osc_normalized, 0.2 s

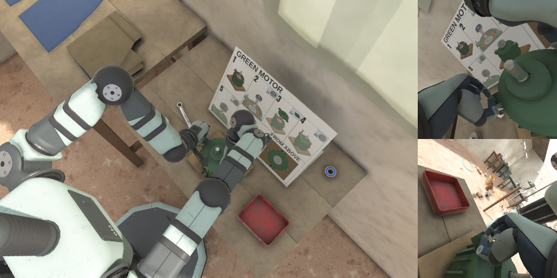R 485 -77 118, -5 -2 -100, -91 -40 5, 3, tips 14 27 90, 15 48 92, 5 37 53, -8 36 47. L 489 73 121, 3 2 -100, -93 -37 -3, 4, tips 15 -27 90, 16 -49 92, 6 -38 53, -8 -36 47. Base. Camera 318 -271 1136, 17 30 -94, 75 -66 -8

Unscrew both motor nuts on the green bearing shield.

[0.000, 0.000, 0.002, 0.006, 0.007, 0.205, 0.97, -0.003, -0.035, 0.015, -0.007, 0.039, 0.021, 0.000, 0.000, 0.000, 0.000, 0.000, 0.000, -0.002, 0.001, 0.003, 0.002, -0.010, 0.215, 0.96, -0.001, 0.021, 0.007, -0.007, -0.041, 0.022, 0.000, 0.000, 0.000, 0.000, 0.000, 0.000, 0.000, 0.000, 0.000]
